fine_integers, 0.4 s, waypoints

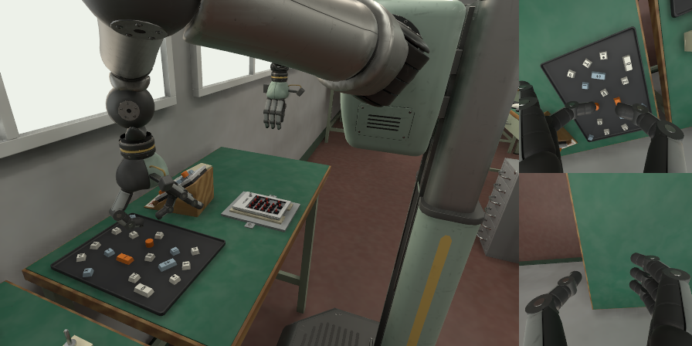R 415 -333 173, 0 0 -100, 1 100 0, 72, tips 0 -45 145, 23 44 147, 0 44 147, -23 44 147. L 445 347 124, -2 -2 -100, 43 90 -2, 25, tips 0 22 129, 23 -101 131, 0 -20 130, -23 -103 129. Base. Camera 51 759 479, 33 -85 -41, -93 -38 3
41452,-33276,17266,-87,-31366,53,7170,0,-4494,14514,2303,4449,14694,0,4447,14695,-2303,4405,14706,44513,34660,12412,-6879,-30510,295,2454,0,2215,12932,2303,-10086,13079,0,-2010,13043,-2303,-10257,12883,0,0,0

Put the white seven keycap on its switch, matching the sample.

41445,-33310,17230,-88,-31361,47,7169,0,-4530,14514,2303,4436,14682,0,4450,14639,-2303,4461,14778,45536,37164,7142,-15919,-26640,671,2430,0,2209,12880,2303,-10318,12853,0,-2036,13056,-2303,-10263,12875,-3,6,-2
